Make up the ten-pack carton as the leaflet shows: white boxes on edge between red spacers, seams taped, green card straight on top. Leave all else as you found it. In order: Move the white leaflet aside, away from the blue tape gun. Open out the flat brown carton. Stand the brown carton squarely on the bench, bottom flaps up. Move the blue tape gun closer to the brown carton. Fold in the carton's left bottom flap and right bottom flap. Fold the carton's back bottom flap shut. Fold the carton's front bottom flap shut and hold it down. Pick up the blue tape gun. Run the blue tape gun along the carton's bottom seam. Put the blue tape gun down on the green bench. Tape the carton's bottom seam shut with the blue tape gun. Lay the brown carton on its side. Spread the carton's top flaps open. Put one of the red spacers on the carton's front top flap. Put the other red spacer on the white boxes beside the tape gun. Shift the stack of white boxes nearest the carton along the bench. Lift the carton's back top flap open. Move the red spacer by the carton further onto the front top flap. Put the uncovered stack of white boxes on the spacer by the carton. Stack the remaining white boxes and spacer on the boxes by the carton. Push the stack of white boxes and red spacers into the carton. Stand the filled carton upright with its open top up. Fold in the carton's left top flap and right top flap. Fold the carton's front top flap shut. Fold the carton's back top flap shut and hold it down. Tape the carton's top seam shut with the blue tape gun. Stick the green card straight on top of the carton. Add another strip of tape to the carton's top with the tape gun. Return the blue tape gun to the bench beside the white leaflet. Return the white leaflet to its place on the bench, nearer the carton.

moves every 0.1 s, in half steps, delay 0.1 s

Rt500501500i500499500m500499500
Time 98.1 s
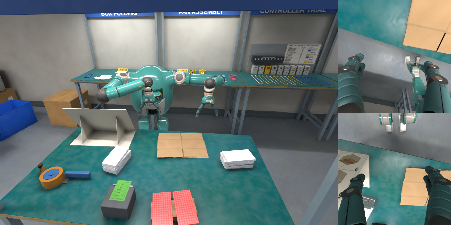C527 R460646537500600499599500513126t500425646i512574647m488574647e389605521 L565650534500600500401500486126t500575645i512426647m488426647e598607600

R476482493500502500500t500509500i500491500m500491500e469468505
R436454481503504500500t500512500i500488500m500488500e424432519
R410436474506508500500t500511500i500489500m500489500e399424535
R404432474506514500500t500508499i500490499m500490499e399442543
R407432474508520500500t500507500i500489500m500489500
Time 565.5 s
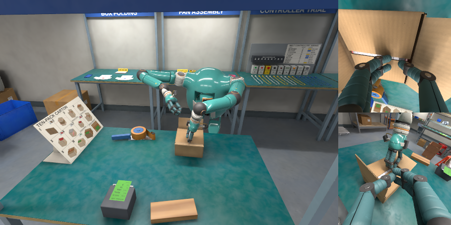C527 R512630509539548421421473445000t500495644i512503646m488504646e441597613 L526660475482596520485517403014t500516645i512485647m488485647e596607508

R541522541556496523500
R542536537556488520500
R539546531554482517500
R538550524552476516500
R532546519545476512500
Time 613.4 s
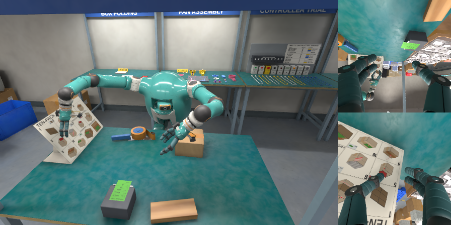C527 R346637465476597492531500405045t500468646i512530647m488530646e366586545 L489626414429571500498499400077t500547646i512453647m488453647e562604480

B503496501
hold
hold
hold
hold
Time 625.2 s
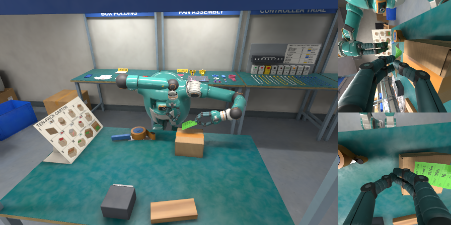C527 R503641505502600501599498484000t500497644i512505646m488506646e428579512 L541643496405529514527595485000t500505644i512494646m488496646e623630556

R511514486496498501500 L491528506477508514500
R513512487496498501500 L497528503489504508500
R513512487496500501500 L500526500
R510514487 L500516500
R509512489497500500500
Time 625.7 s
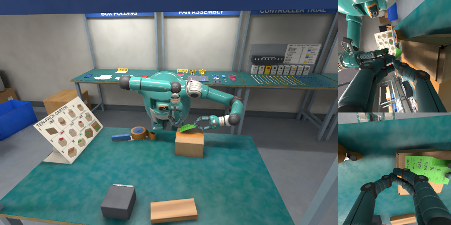C527 R506644501501600498599499485000t500497644i512505646m488506646e431581512 L540649496404524515520595475000t500505644i512494646m488496646e622636557

R506506494
hold
R500500500
hold
R506502500
R521506502501500499500 L501502499499502496500
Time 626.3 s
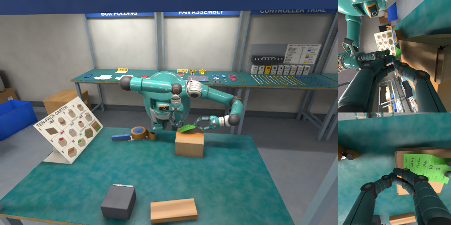C527 R507646500501600497599498485000t500497644i512505646m488506646e433581511 L540649496404524515520595475000t500505644i512494646m488496646e622636557

R534512503504500499500
R540514503506500500500
R538514502506500500500
R531516503504500499500
R521520502
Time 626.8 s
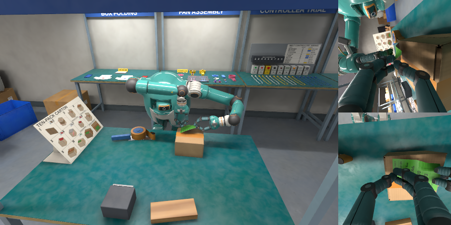C527 R517649501501600501599499485000t500497644i512505646m488506646e441585511 L540650496405526516521594474000t500505644i512494646m488496646e622636556

R511522500e510504501
R506520500
hold
R500504500
hold
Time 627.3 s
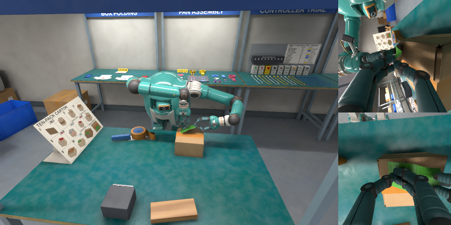C527 R519653501502600501599498485000t500497644i512505646m488506646e444587511 L540650496405526516521594474000t500505644i512494646m488496646e622636556

hold
R500502500
R500506500
R500510500
R500512500
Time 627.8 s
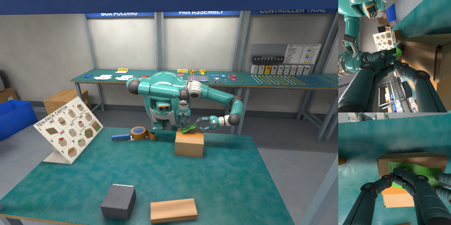C527 R519654501502600501599498485000t500497644i512505646m488506646e444588511 L540650496405526516521594474000t500505644i512494646m488496646e622636556

R500512500
R500512500
R500512500
R500510500
R500510500t500503499i500498500
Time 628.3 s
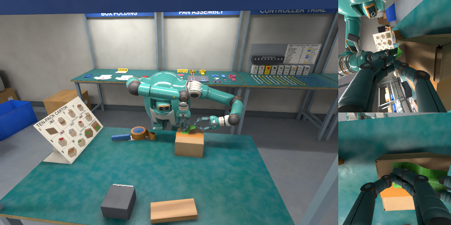C527 R519657501502600501599498485000t500497644i512504646m488505645e444589511 L540650496405526516522594474000t500505644i512493646m488496646e622636556

Rt500511495i500491497m500493497
Rt500519489i500485493m500487493
Rt500521487i500484491m500485492
Rt500519488
Lt500492496i500510495m500508496
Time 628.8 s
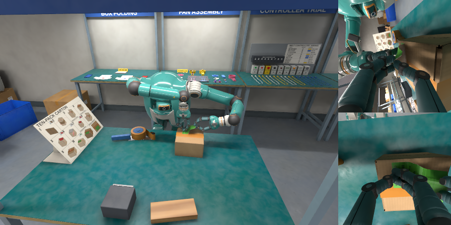C527 R519657501502600501599498485000t500500643i512502645m488503644e444589511 L540650496405526516522594474000t500505644i512493646m488496646e622636556

R500510500 Lt500498499i500502499m500502499
R500512500i500486493 Lt500501500i500499500m500499500
Lt500502500i500498500m500497500
Lt500504500i500496500m500496500
Lt500506500i500495500m500493500
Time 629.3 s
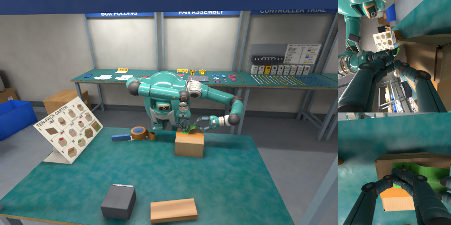C527 R519657501502600501599498485000t500500643i512501644m488503644e444589511 L540649496405526516522594474000t500507644i512491646m488494646e622636556

Lt500507500i500495500
Lt500507501i500498500
R499512501 Lt500506501i500499500
Lt500505501m500499500
Lt500503501
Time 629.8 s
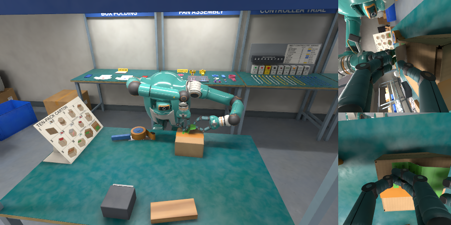C527 R519657501502600501599498485000t500500643i512502644m488503644e444589511 L540649496405526516521594474011t500515645i512487646m488487646e622636556

Lt500502501
L503500497t500501501
L511500497
L520498494t500500501
L523498494t500499501
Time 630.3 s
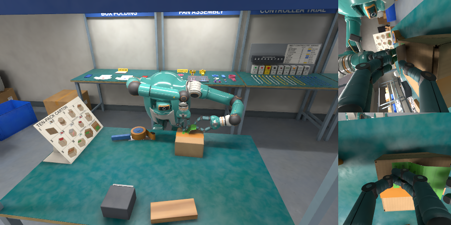C527 R519657501502600501599498485000t500500643i512502645m488503644e444589511 L541649496405526516521594474013t500517646i512487646m488487646e622636557

L523498494
L524498496t500497499
L531492495
L552472490
L569454488
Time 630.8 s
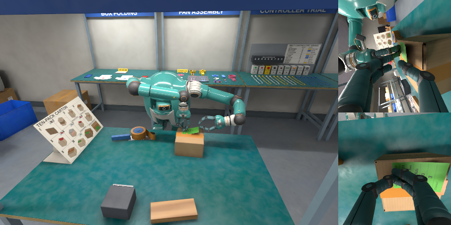C527 R519657501502600501599498485000t500500643i512501644m488503644e444589511 L549647495405526516522594474011t500515646i512487646m488487646e622635558

L575450488
L565456489
L535476493
L510494499
L500500500
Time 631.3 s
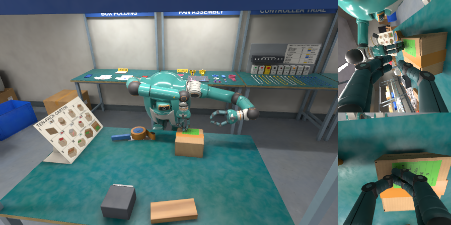C527 R519657501502600501599498485000t500500643i512501644m488503644e444589511 L564637493405526515522594474011t500515646i512487646m488487646e624629557

hold
R500506500
R507486499
R520470497
R541472493
R552490493i500485492
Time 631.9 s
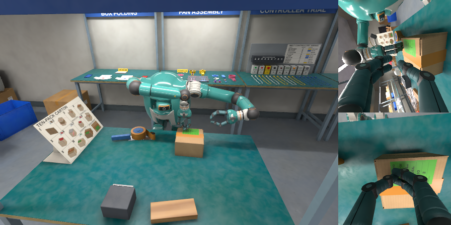C527 R521654500502600501599498485000t500500643i512502645m488503644e446588511 L564637493405526516521594474011t500515646i512487646m488487646e624629557

R544506493
R531516495
R514526497e517512503
R503528500m500487494e504510499 Le499506499
R500518500t500511493i500491495m500492496e499506499
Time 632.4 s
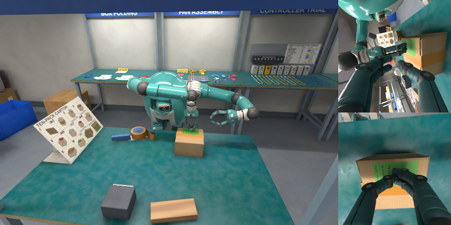C527 R531656499502600502599499485000t500500643i512502645m488503644e457591514 L564637493405526516521594474011t500515646i512487646m488487646e624629557

Rt500506497i500495498m500496499
Rt500515491i500488494m500489495
Rt500518489i500486493m500486493
hold
hold
R497510500
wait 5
R499484501
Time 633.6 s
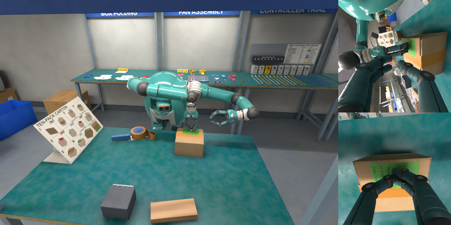C527 R531657499502600501599498485000t500500643i512502644m488503644e457592514 L564637493405526516521594474011t500515646i512487646m488487646e623630557

R503460500
R518456496
R535472496i500485492
R540492495
R534506495
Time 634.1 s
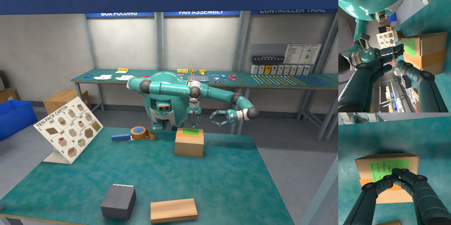C527 R536650498502600502599498485000t500500643i512502645m488503644e461589517 L564637493405526516521594474011t500515646i512487646m488487646e623630557

R520520497
R507530499
R501534499t500512493i500490495m500491496e503512497
R500532500t500506497i500495498m500496499
R500520500t500499500i500500501m500501501
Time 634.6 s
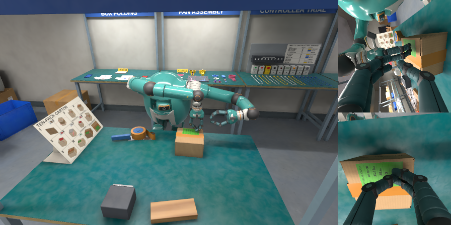C527 R540656498502600501599498485000t500500643i512502645m488503645e467593519 L564637493405526516521594474011t500515646i512487646m488487646e623630557

Rt500497501i500502501m500503501
Rt500506496i500496498m500497498
Rt500515491i500489494m500490495
Rt500519488i500485492m500486493
R499508501
Rt500517490
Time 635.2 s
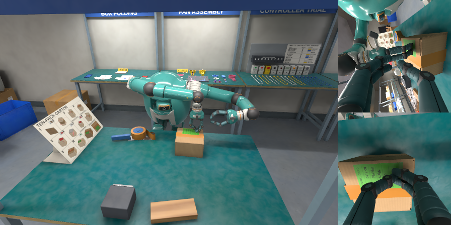C527 R540657498502600501599498485000t500500642i512502644m488503644e467594518 L564637493405526516521594474011t500515646i512487646m488487646e623630557

R497510500t500517490
hold
R497510500501500501500
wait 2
R496484501 Lt500508500i500491500m500491500
R490460501t500516490 Lt500517500i500483500m500483500
R473450504t500506495i500495497m500496497 Lt500520500i500480500m500480500
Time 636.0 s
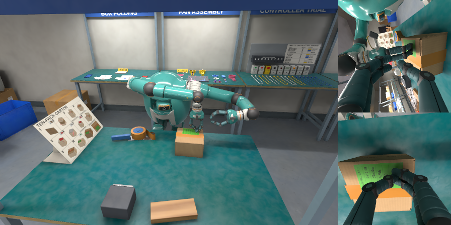C527 R540656498502600502599498485000t500501642i512502645m488503644e467594518 L564637493405526516521594474013t500516646i512486646m488486646e623630557

R452456508t500486501i500513501m500512501 L500500500t500514500
R429464511t500478503i500521502m500518502e425464476
R414470512t500473504m500517502e407464477 Li500497500
R411472512i500517502m500517502e404470482
R412472514500500503500t500489501
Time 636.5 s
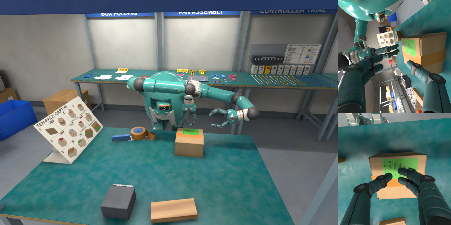C527 R525645500502600501599498485018t500482645i512518646m488517646e450584514 L564637492405526516521594474052t500535646i512466646m488466647e623630557

R412470514i500506500
R411472515
R409472514e411478507
R412472514
R412472514
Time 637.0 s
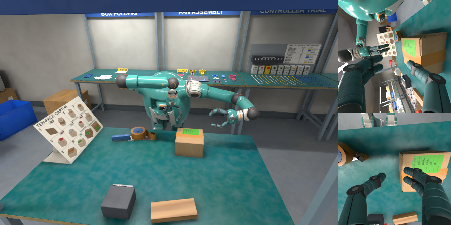C527 R500637504501600500599499485039t500471646i512527647m488527647e425578513 L564637493405526516521594474053t500535646i512466646m488466647e623630557

R418474514500500503500
R449484508
hold
hold
R501500499
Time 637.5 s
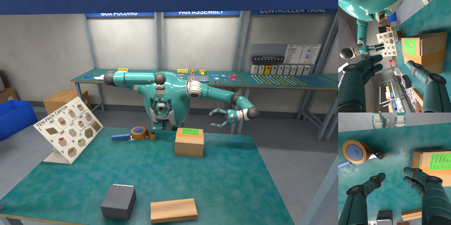C527 R483632506501600500599499485039t500471646i512528647m488527647e409576516 L564637493405526516521594474053t500535646i512466646m488466647e623630557

hold
B499502500
B498505499
B496509498
B494512498
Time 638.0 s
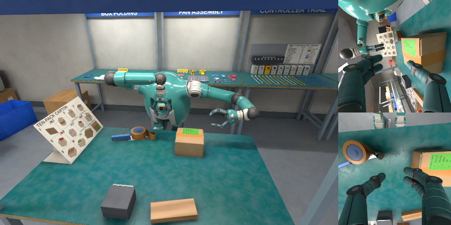C527 R484632506500600500599500485039t500471646i512528647m488527647e410576516 L565637493405526516522594474053t500535646i512466646m488466647e624630557

B493515498
B492518497
B490522496
B489524495
B488527495
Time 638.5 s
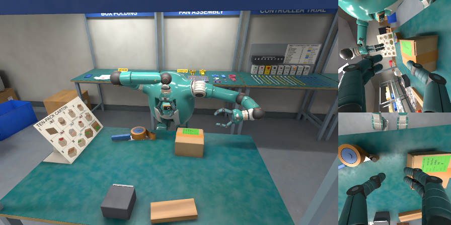C527 R494632508500600500599500484039t500471646i512528647m488527647e422576519 L575637493405526517521594474053t500535646i512466646m488466647e637630557

B486529495
B485531495
B485533494
B484535494
B484536494
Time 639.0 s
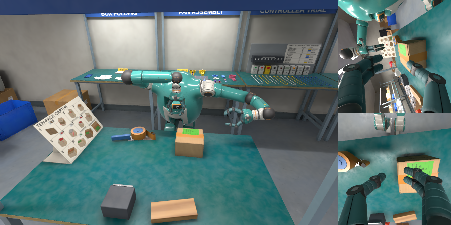C527 R509632511500600500598500482039t500471646i512528647m488527647e435576523 L590637495405526519521594473053t500535646i512466646m488466647e651630557

B483537494
B483538493
B483538493
B483538493
B482538493
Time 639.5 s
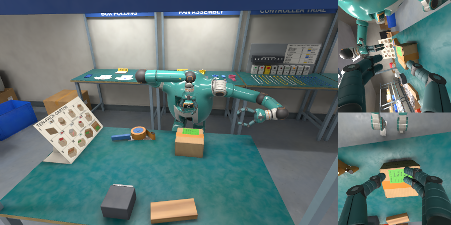C527 R530632514500600500598500479039t500471646i512528647m488527647e456576528 L610637496406526521520594473053t500535646i512466646m488466647e673630557

B483537494
B483536494
B484535494
B485534494
B485532494
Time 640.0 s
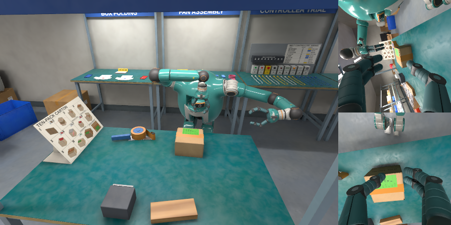C527 R550632517500600500597500477039t500471646i512528647m488527647e477576533 L630637497406526523519594472053t500535646i512466646m488466647e694630556

B486530494
B487528495
B489525496
B490522496
B491519497
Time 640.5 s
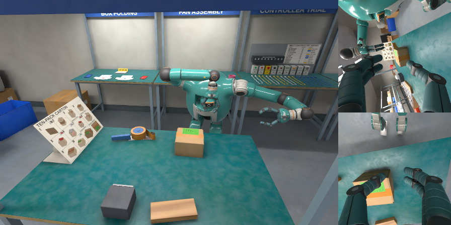C527 R568632519500600500597500475039t500471646i512528647m488527647e496576536 L647637497407526526519594472053t500535646i512466646m488466647e713630555

B492516497
B494513498
B496510498
B497506499
hold
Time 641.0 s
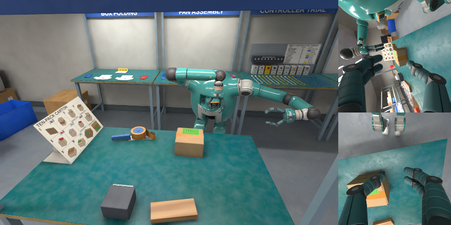C527 R575632520500600500597500474039t500471646i512528647m488527647e502576537 L654637497407526526518594472053t500535646i512466646m488466647e719630554

hold
hold
hold
hold
hold
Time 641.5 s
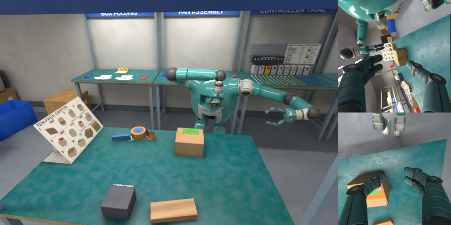C527 R575632520500600500597500474039t500471646i512528647m488527647e502576538 L654637497407526526518594472053t500535646i512466646m488466647e720630554

hold
R451510498499510501500t500494500i500506500m500506500 L453506490487508496500t500499500i500501500m500501500
R401522497496522504500t500492500i500508500m500509500 L407510482475516494500
R381528496496526504500 L387510480470518493500
R383526498496526504500e412512553 L390512480469516491500
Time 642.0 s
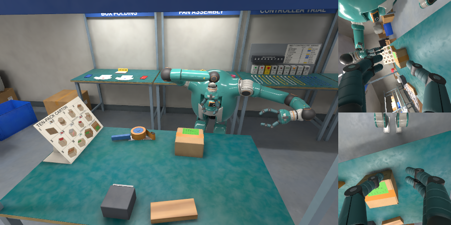C527 R561635519498600498593501464050t500466646i512533647m488533647e493577541 L641639494410532530518590459051t500535646i512466646m488466647e719629548

R385526498497524506500i500502500e418510559 L393512480469516491500
R388526498497524506500e425514560 L394512481470518493500e467466418
R395524497496524504500e433516560 L403510481473516493500
R401522497496522504500e443514559 L411510481475512494500
R405520498497520506500 L417510484475512494500e457496433
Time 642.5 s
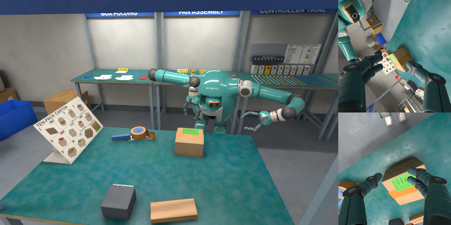C527 R530642518494600495582502443055t500463646i512535647m488536647e471581557 L613642489419548534516574434051t500535646i512467646m488467647e711621526

R408520498497520506500 L418508485475512494500e449522435
R404522497497522506500 L415508483475514494500e438534432
R394522495496522504500 L403510481473516493500e423530425
R388526498496524504500 L394514481472516491500e410526423
R385526498494526506500 L391510481470516493500e400522427
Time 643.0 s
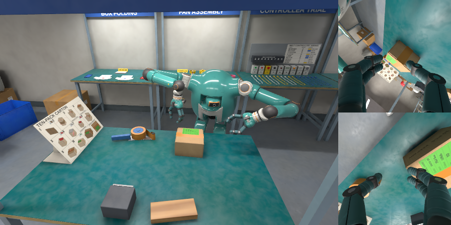C527 R503648517489599494569503427055t500463646i512535647m488536647e459585573 L588646484427560532509555417051t500535646i512467646m488467647e694626507

R385526498496526507500 L391510481470518493500
R387526496497524506500 L391512481470518493500
R387526496496524504500 L391512481468516493500
R387524496494524506500 L394510481468516493500
R387524496494524506500 L394510481470516493500
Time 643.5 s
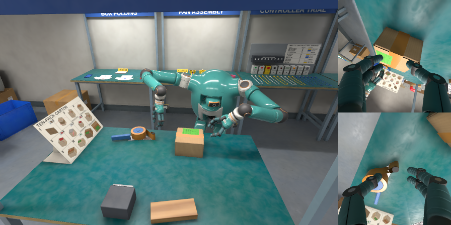C527 R467656516482598494547503412055t500463646i512535647m488536647e452591590 L555650478438575524494526404051t500535646i512467646m488467647e658628488

R387524496496526504500e494508520 L394512481470516493500
R385526495497526506500e497504511 L407512485473514493500
R387528496496524507500 L448506493484508496500
R390530496494524506500 L486500497
R393534497494524506500
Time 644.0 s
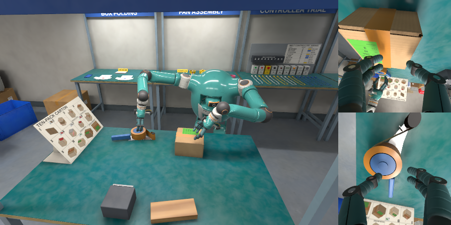C527 R435663515477597495524501403055t500463646i512535647m488536647e451594592 L536652475445582516485509402051t500535646i512467646m488467647e637625484

R407530497497520506500
R446518500499512504500
R486504500
hold
hold
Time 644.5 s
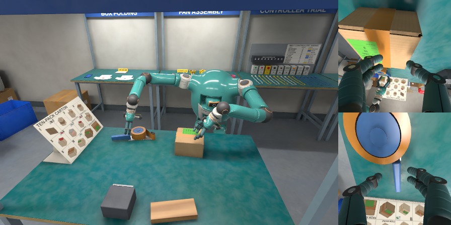C527 R422668515474597496514500401055t500463646i512535647m488536647e451597589 L536652475444582516485509401051t500535646i512467646m488467647e638625484

R501500499
hold
R503500497
hold
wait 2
R496526496
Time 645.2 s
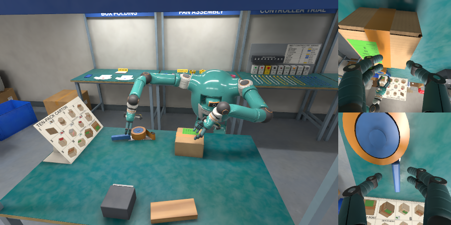C527 R423668514474596496514500401055t500463646i512535647m488536647e451597589 L536652475444582516485509402051t500535646i512467646m488467647e638625484

R490552490
R486562491e503520480
R487556496
R493534499
R497512500500498500500
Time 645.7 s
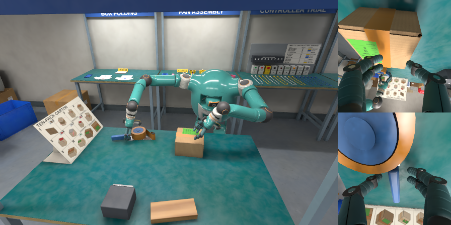C527 R420679513474597496514500401055t500463646i512535647m488536647e451601585 L536652475444582516485509401051t500535646i512467646m488467647e638625485

hold
Rt500505500i500496500m500496500
Ri500495500m500495500
Rt500505500i500495500m500495500
Rt500506500i500495500m500495500
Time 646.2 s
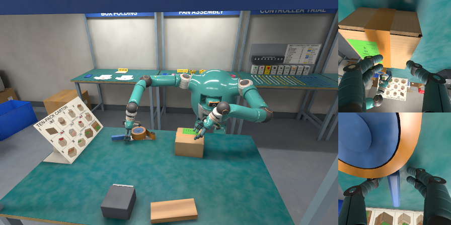C527 R420681513474597496515500401049t500467646i512533647m488533647e451602585 L536652475444582516485509401051t500535646i512467646m488467647e638625485

Rt500506500i500495500m500495500
Rt500506500i500495500m500495500
Rt500506500i500495500m500495500
Rt500506500i500495500m500495500
Rt500506500i500495500m500495500
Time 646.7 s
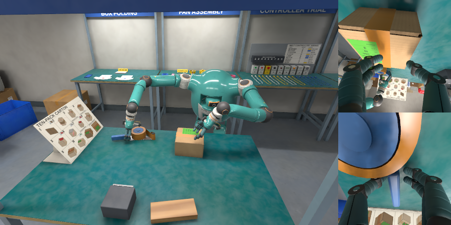C527 R420681513474597496515500401034t500475646i512526647m488527647e451602585 L536652475444582516485509402051t500535646i512467646m488467647e638625485

Rt500506500i500495500m500495500
Rt500506500i500495500m500495500
Rt500501500i500495500m500495500
Rt500500499i500495500m500495500
Ri500495500m500495500
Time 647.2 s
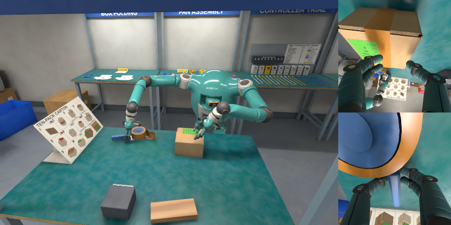C527 R420681513474597496515500401021t500481646i512519647m488519647e451602585 L536652475444582516485509402051t500535646i512467646m488467647e638625485

Ri500494500m500494500
Rt500506498i500497499m500497499
Rt500516494i500491496m500491496
Rt500525489i500485493m500485493
Rt500525488i500482492m500482492
hold
hold
Ri500482492m500482492
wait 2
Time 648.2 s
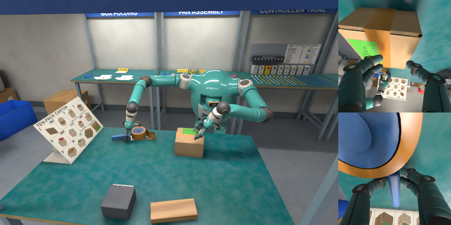C527 R420681513474597496515500401016t500482645i512515646m488516646e451602585 L536652475444582516485509401051t500535646i512467646m488467647e638625485

R500498500
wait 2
R503476500482492513500 L500512500
R507456499464482524500 L499522501
R510444501459478529500 L499524504
R513444504459478529500 L500524503
R513446507459478529500 L500516500
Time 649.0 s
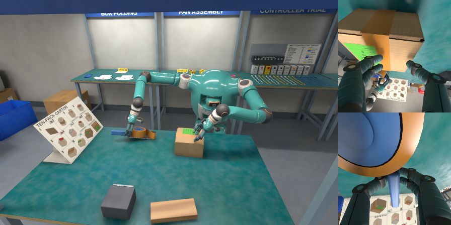C527 R421671512460586468529479407016t500482645i512516646m488515646e449597599 L536656475444582516485509402051t500535646i512467646m488467647e638627485

R515446510459478529500 L500506500
R515450513462478529500
R517452514462478529500
R517458514464480527500
R515462516466482525500
